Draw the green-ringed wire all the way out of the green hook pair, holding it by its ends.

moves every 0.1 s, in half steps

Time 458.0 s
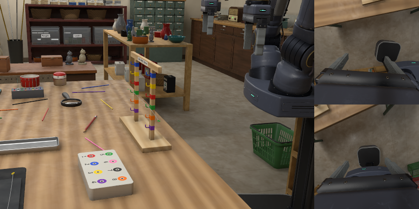C517 R555535634500600500497500600110e633472648 L573537519500600500497500600110e637465562

R503498501 L503498501
B501503500
B505511500
R501500502 B511521500
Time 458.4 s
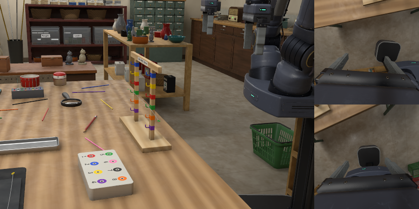C517 R555535632500600500497500600110e632472646 L572536517500600500497500600110e637465560

B516531500
B521541499
B524549499
B527554500
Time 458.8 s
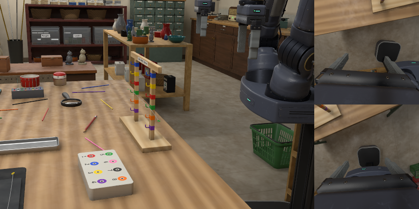C517 R546535613500600500497500600110e624472630 L563537498500600500497500600110e629465544

B529559500
B530560499
L501498504 B530561499
B527556500
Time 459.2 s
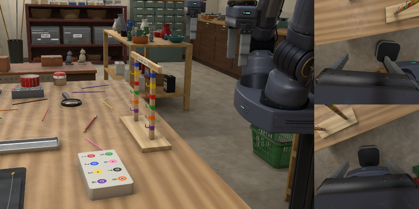C517 R534535587500600500498500600110e612472604 L551537473500600500497500600110e617465518

B526553500
B523547499
B519538499
B514528500
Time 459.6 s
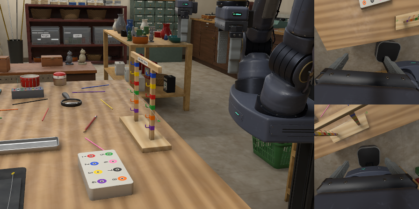C517 R525535569500600500498500600110e603472584 L542537454500600500498500600110e608465498

B509519500
B504508500
hold
hold
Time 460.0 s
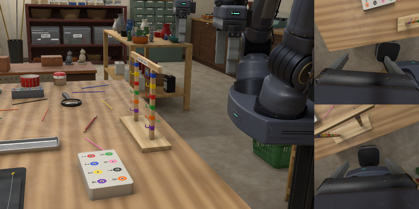C517 R524535566500600500498500600110e601472580 L541537451500600500498500600110e606465493

hold
R501500497
hold
hold
hold
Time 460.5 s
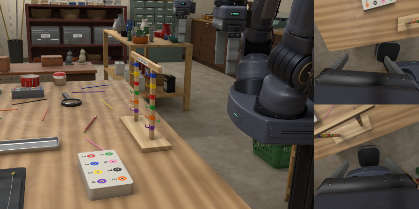C517 R524535566500600500498500600110e601472579 L541537451500600500498500600110e605465493

Re498496507
Re494488519
Re492484529
R506498511499498503496 L500498504500502500496
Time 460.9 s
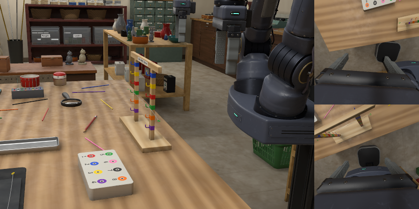C517 R524535566500600500498500600110e600470583 L541537451500600500498500600110e605465493

R512498527499492509500 L496500508501506502500
R523500549499484515490 L492502512501510504490
R530500568497478520500 L487504518505514507500
R529502577496474523483 L482506522505518507490
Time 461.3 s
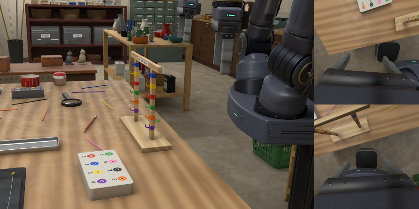C517 R527535575490599498487501599100e609466593 L539538453498600502505498600100e605465493

R524506574496472525500 L481508524505518507500
R517508568496472525493 L479512523505520509493
R513510563494470524500 L477514524505520509500
R505512558492470520492 L478514525505520509492
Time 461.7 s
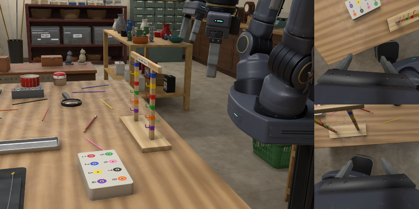C517 R531537589474596490467500594086e620463614 L534540457493600507519495598086e604465493

R498516552492468520500 L478514525505522509500
R491518544492468518493 L477518524505522509492
R485522535491468516500 L477520524505522509500
R479524529491466516492 L476522526505522509492
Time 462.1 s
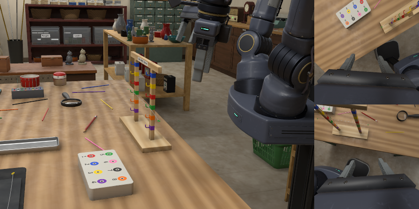C517 R529541599465591476445501583071e621463631 L529544463489599512535492593070e602466491

R474524522490466514500 L476522526505522509500
R468526516490466512491 L476524526505524509492
R462528508491466510500 L476524526505524509500
R456528502491466510492 L476526526506524511492
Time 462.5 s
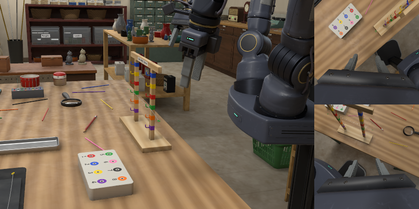C517 R522547602465585461425500567054e611463644 L523550468486597519551491585054e598467490

R452530497490466508500 L476526526506524511500
R450532491489464506494 L476528526506524511494
R446532486491462505500 L476528528507524508500
R442532481493462505500 L478530527507524508500
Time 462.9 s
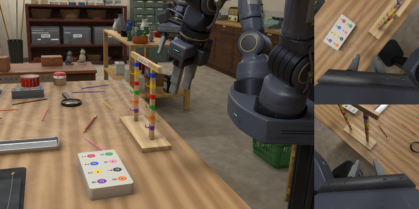C517 R511554600474581447410501544040e589469659 L518556474483595526566491574040e593468487

R442532475495464504500 L478528525506524511500
R440534471494464502500 L478528527506526511500
R439532467494462502500 L480528527506526511500
R438532466496462501500 L480528527506526511500
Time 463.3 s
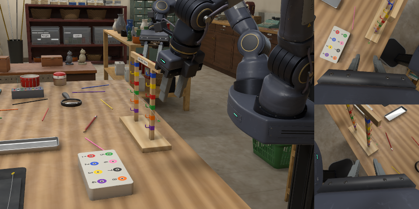C517 R498561594489578438402500518040e565483667 L513562479482592534580493560040e587471484

R441530462496464501500 L482526526508526510500
R440530460496462501500 L482526526508526510500
R445528461498464501500 L484524525506524511500
R449524461500464500500 L486522525506524511500
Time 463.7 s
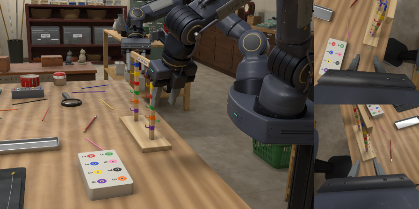C517 R485568586507576436401500490040e544498664 L508568485483589542590497544040e582474481

R460518466501470502500 L489518521505520509500
R471514473501476502500 L494512517505516507500
R482508481501484502500 L496508512503512503500
R491504488498490501500 L498504507503508501500
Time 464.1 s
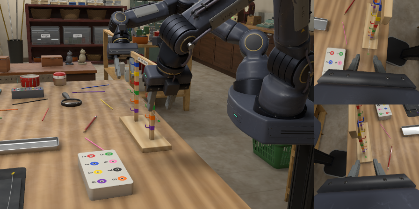C517 R478571580518577439404500472040e533508655 L506572488485587547595499532040e578477479

L500500504501504502500
R500500500500498500500
hold
hold
